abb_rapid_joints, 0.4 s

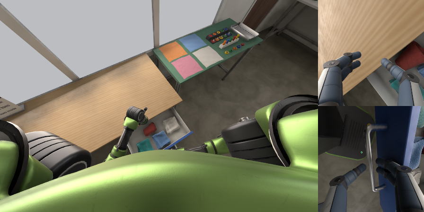R joints -98 -35 109 20 -81 68, 69 -85 730, 30 15 -94, 85 41 34, 22, tips 0 -20 146, 12 19 147, -12 19 147. L joints -27 -20 125 11 -99 88, 348 137 880, 34 37 -86, -40 -77 -49, 46, tips 0 32 145, 12 -31 147, -12 -32 146. Torso joints 680. Base. Head -5 66. Camera 90 -6 1663, 41 -4 -91, -9 -100 0
T_ROB_R: MoveAbsJ [-98.2,-35.2,109.2,19.5,-81.0,68.3], vmax, fine, tool0;
T_ROB_R: g_MoveTo 21.7;
T_ROB_R: Set_thumb [0.0,-19.8,145.7];
T_ROB_R: Set_index [11.5,19.0,146.8];
T_ROB_R: Set_middle [-11.5,19.0,146.8];
T_ROB_L: MoveAbsJ [-27.0,-20.0,124.8,10.9,-98.8,87.6], vmax, fine, tool0;
T_ROB_L: g_MoveTo 46.0;
T_ROB_L: Set_thumb [0.0,32.0,145.2];
T_ROB_L: Set_index [11.5,-30.7,146.6];
T_ROB_L: Set_middle [-11.5,-31.5,146.3];
Set_torso [680.2];
Set_base [0.0,0.0,0.0];
Set_head [-5.0,65.9];

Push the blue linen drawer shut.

T_ROB_R: MoveAbsJ [-99.2,-35.0,108.2,19.0,-79.4,69.0], vmax, fine, tool0;
T_ROB_R: g_MoveTo 22.2;
T_ROB_R: Set_thumb [0.0,-19.3,145.7];
T_ROB_R: Set_index [11.5,18.6,147.3];
T_ROB_R: Set_middle [-11.5,19.4,146.9];
T_ROB_L: MoveAbsJ [-7.6,-21.7,126.7,12.3,-97.5,78.7], vmax, fine, tool0;
T_ROB_L: g_MoveTo 45.7;
T_ROB_L: Set_index [11.5,-31.1,146.5];
T_ROB_L: Set_middle [-11.5,-32.0,146.3];
Set_base [0.1,0.0,0.0];
Set_head [-4.9,65.9];
